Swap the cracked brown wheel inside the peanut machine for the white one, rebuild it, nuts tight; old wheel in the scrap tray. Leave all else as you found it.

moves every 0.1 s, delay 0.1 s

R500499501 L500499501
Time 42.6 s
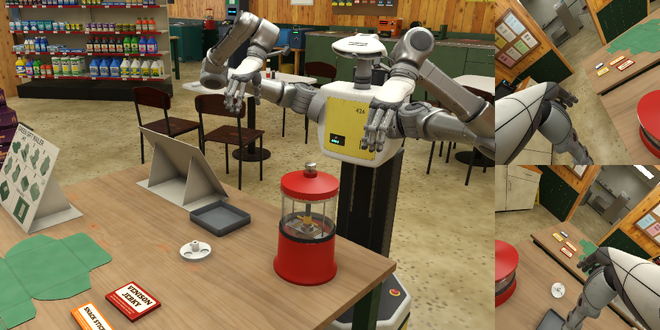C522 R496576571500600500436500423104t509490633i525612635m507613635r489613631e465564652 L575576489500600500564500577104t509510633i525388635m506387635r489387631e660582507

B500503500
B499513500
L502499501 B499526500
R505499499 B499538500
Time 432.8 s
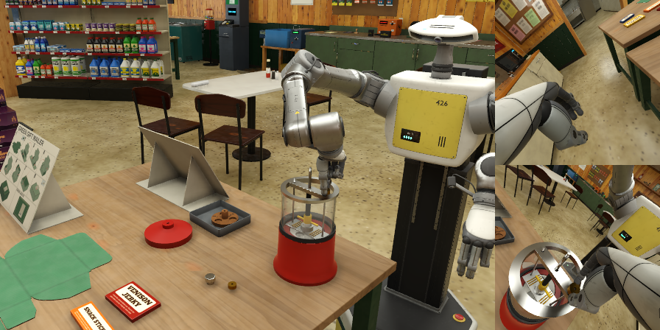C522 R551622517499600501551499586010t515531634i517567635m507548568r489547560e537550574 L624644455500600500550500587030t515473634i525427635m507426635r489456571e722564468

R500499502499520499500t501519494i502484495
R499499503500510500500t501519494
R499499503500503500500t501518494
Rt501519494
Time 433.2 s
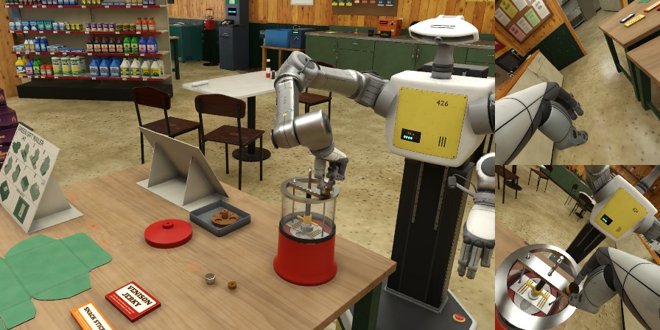C522 R551622516500600501569500572010t515532634i517567635m507548568r489547560e534551576 L624644455500600500550500587030t515473634i525427635m507426635r489456571e722564468

Rt501519494
R499499503500506500500t501519494
R499499503500517500500t501519494
R499499503499525500500t501519494
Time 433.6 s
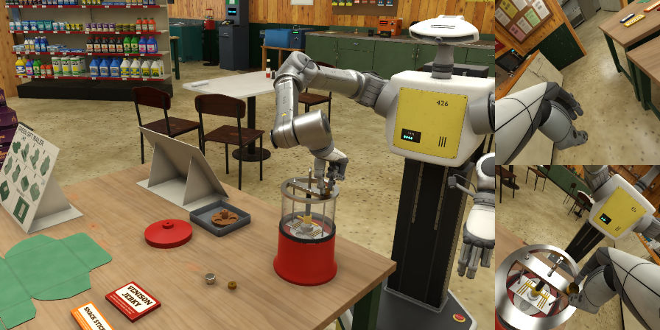C522 R551622516500600501574499567010t515531634i517567635m507548568r489547560e533551578 L624644455500600500550500587030t515473634i525427635m507426635r489456571e722564468

R499499503499527500500t501519494
R500499502499521500500t501519494
Rt501519494e497499505
Rt501519494
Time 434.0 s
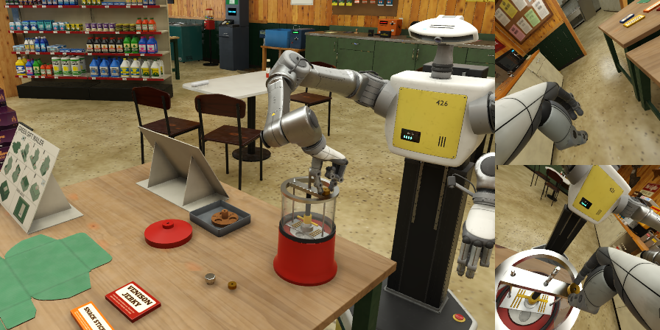C522 R551622517500600501591500542010t515531634i517567635m507548568r489547560e529551584 L624644455500600500550500587030t515473634i525427635m507426635r489456571e722564468

Rt501520494
Rt501518495i502486496
Rt500509498i501493498
Rt500499500i500499500
R501500502500501500500i500501500
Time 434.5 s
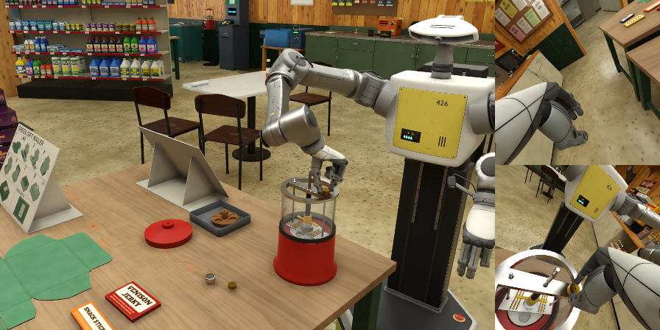C522 R551622517500600500591500541011t515531634i517567635m507548568r489547560e529550584 L624644455500600500550500587030t515473634i525427635m507426635r489456571e722564468

hold
Rt500500499i500501500
Rt500499500i500502500
R500499502t499496500i499506500m500500501r500499501
Rt499494500i499507500m500499506r500498505
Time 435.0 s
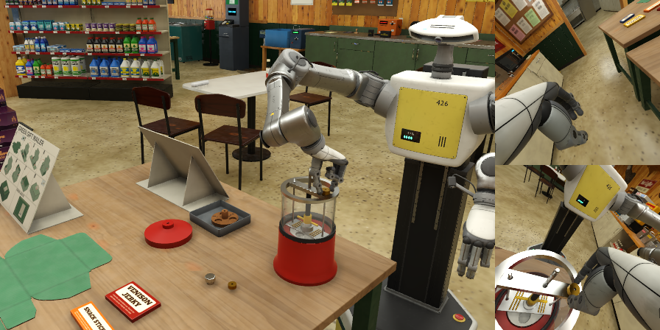C522 R551622517500600501592500540015t515528634i517569635m507548568r489547560e529550585 L624644455500600500550500587030t515473634i525427635m507426635r489456571e722564468

Rt499496500m499498508r500497507
Rt500499500i500503500m499498508r500497507
Rm499500506r500499506
Ri500501500m500501504
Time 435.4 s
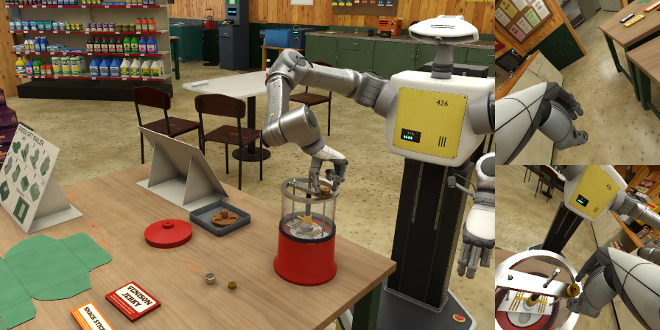C522 R551622517500600501592500540022t514524634i516576635m507546575r489544567e529550585 L624644455500600500550500587030t515473634i525427635m507426635r489456571e722564468

R500494501m500500502
R500486501m500501502r500500501
R500475502
R500466502
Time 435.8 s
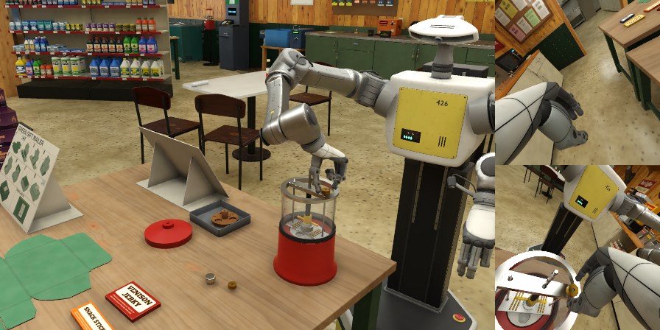C522 R551618517500600501592500540022t514524634i516578635m507547579r489544571e529548585 L624644455500600500550500587030t515473634i525427635m507426635r489456571e722564468

R500463502
R500468501
R500479501500487500500
R500491501500466500500
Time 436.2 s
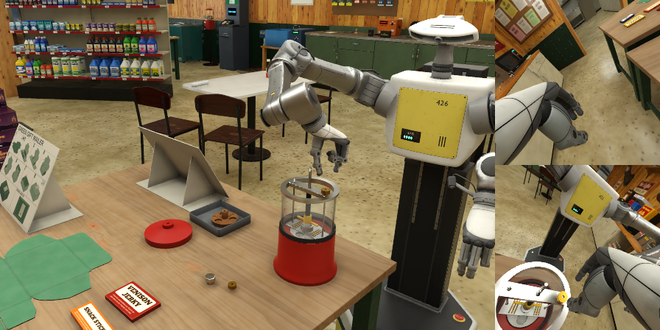C522 R551605517500600500591500541022t514524634i516578635m507547580r489543571e531543585 L624644455500600500550500587030t515473634i525427635m507426635r489456571e722564468

R501498501501451500500e526501463
R502499500501447501500
R502499501501447501500e530487473
R501499502501446501500e530480480
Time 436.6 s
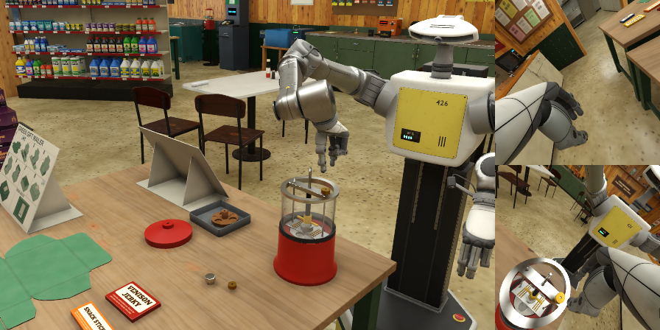C522 R551604516500600500547500588022t514524634i516578635m507547580r489543571e541540574 L624644454500600500550500587030t515473634i525427635m507426635r489456571e722564468

R500499503501446501500e530473487
R500499502500446501500
R500499502500446501500
R499499502500446501500e509478508
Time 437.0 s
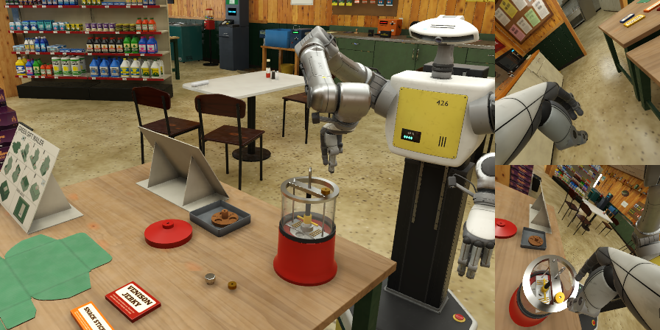C522 R551604517500600500473500596022t514524634i516578635m507547580r489543571e549530573 L624644455500600500550500587030t515473634i525427635m507426635r489456571e722564468

R492499500500456501500
R481498497500471501500
R469499494500480501500
R460500492500482500500
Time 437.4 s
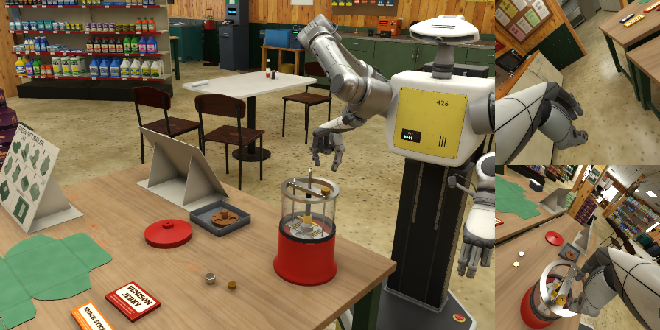C522 R546603516500600500427500569022t514524634i516578635m507547580r489543571e548525578 L624644455500600500550500587030t515473634i525427635m507426635r489456571e722564468

R457500492500481500500
R456499492500481501500
R457499492499480501500
R457500492499480501500
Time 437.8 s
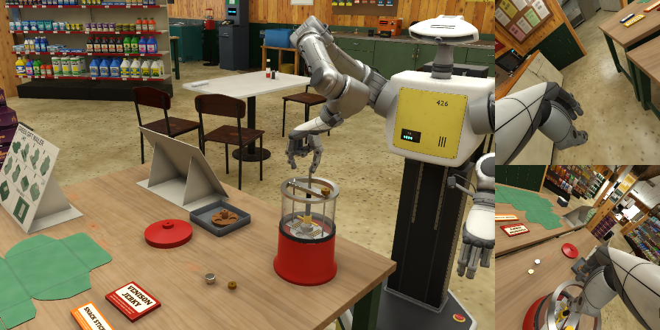C522 R529603511500600501412500547022t514524634i516578635m507547580r489543571e543527582 L624644455500600500550500587030t515473634i525427635m507426635r489456571e722564468

R459504493499480501500
R462509493499480501500
R468517494499480500500
R473524495499481500500
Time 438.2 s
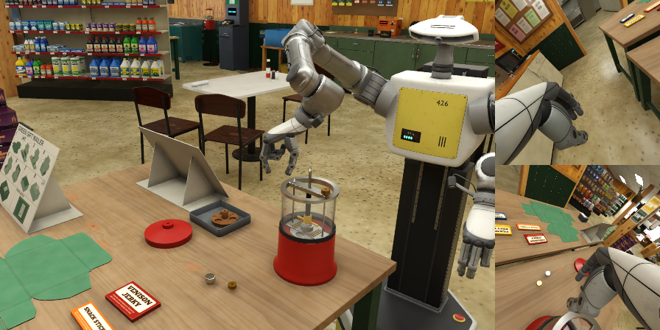C522 R513606508500600501402500520022t514524634i516578635m507547580r489543571e537531587 L624644455500600500550500587030t515473634i525427635m507426635r489456571e722564468

R477530497499481500500
R481536498499480501500
R484540498499480501500
R485542498499480500500
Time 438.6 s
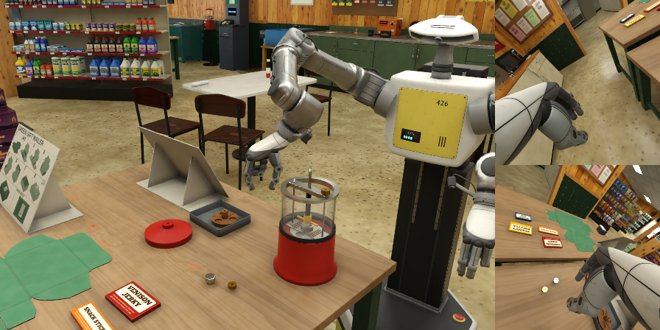C522 R504619506500600501400500493022t514524634i516578635m507547580r489543571e530538590 L624644455500600500550500587030t515473634i525427635m507426635r489456571e722564468

R485542498499480500500
R485543498498480500500
R486543498498481500500
R486543499499481500500
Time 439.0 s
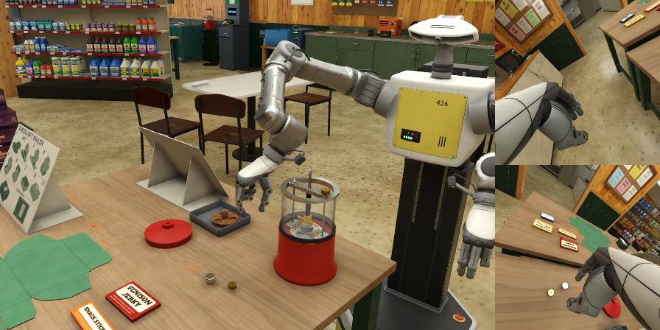C522 R498637504500600500406500466022t514524634i516578635m507547580r489543571e525549593 L624644455500600500550500587030t515473634i525427635m507426635r489456571e722564468

R486542499499480500500
R485542498499480500500
R485543498499480500500
R486544498499481500500
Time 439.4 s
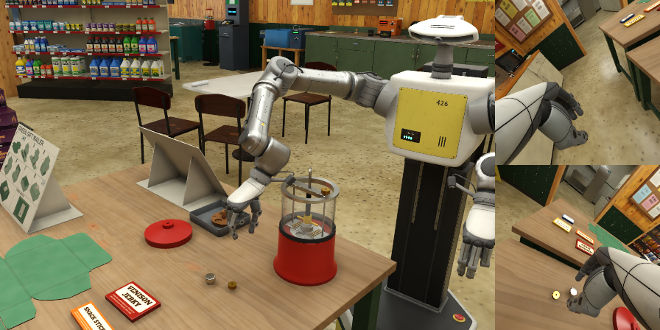C522 R491654503500600501419500441022t514524634i516578635m507547580r489543571e520563595 L624644455500600500550500587030t515473634i525427635m507426635r489456571e722564468

R488545499498483500500
R490547499498485500500
R493541500498490500500
R497531500499495500500
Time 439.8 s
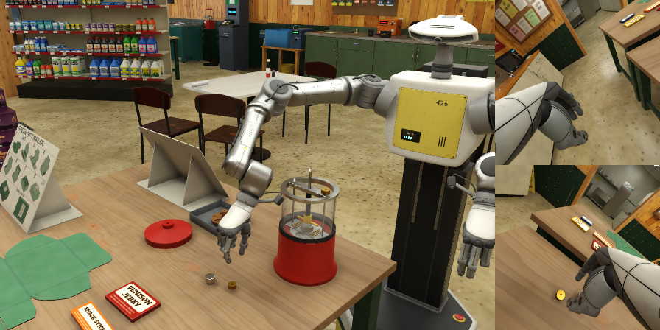C522 R486672502500600501435501424022t514524634i516578635m507547580r489543571e519580595 L624644455500600500550500587030t515473634i525427635m507426635r489456571e722564468

R500517501
R502507501
hold
hold
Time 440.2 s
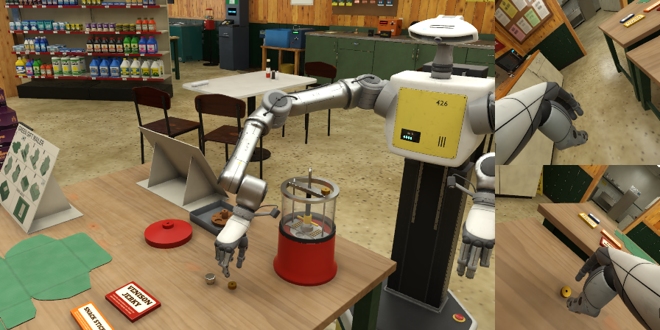C522 R486679502500600500437500423022t514524634i516578635m507547580r489543571e519584595 L624644455500600500550500587030t515473634i525427635m507426635r489456571e722564468

hold
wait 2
R502498501
hold
hold
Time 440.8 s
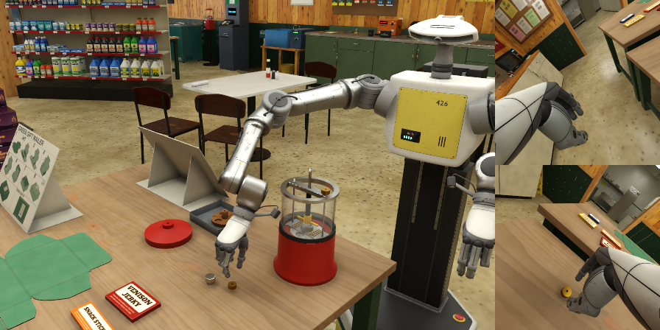C522 R486679502500600500437500423022t514524634i516578635m507547580r489543571e519584595 L624644455500600500550500587030t515473634i525427635m507426635r489456571e722564468

R502499501
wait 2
R499504499
R497512497
R497520497
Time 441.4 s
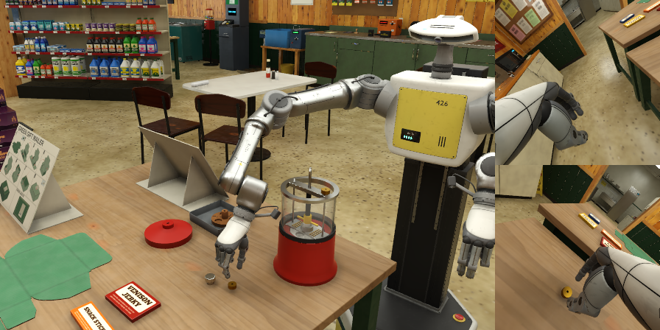C522 R485681501500600500437500423022t514524634i516578635m507547580r489543571e520587594 L624644455500600500550500587030t515473634i525427635m507426635r489456571e722564468

R498522498
R499519500
R501513500
R501507501
